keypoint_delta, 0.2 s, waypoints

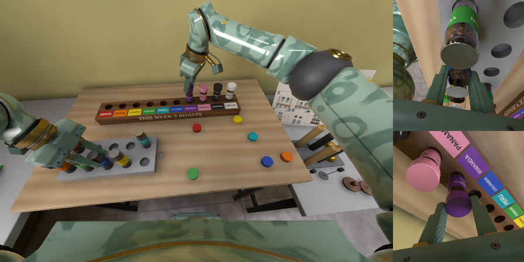R -30 331 438, -23 97 10, -41 0 -91, 36. L -288 364 149, 43 90 -3, 8 -1 100, 29. Base. Head 0 56. Camera 452, 0 83 56, 100 0 0

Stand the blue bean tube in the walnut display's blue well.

R492502503511504482521504504 L500501500500499493501499509
